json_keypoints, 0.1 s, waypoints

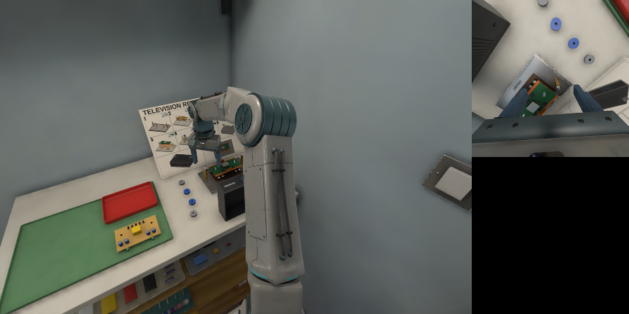R 625 -113 957, 0 -1 -100, 67 74 0, 86. Base. Camera -1 108 1484, 69 -39 -61, -49 -87 0
{"arm": {"points": [624.9, -111.9, 1077.4, 589.5, -151.9, 957.7, 660.4, -73.3, 957.2]}, "base": [0.0, 0.0, 0.000]}

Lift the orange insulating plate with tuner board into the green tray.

{"arm": {"points": [630.8, -144.2, 1077.4, 585.2, -172.2, 957.7, 675.9, -117.5, 957.2]}, "base": [0.7, 0.0, 0.000]}
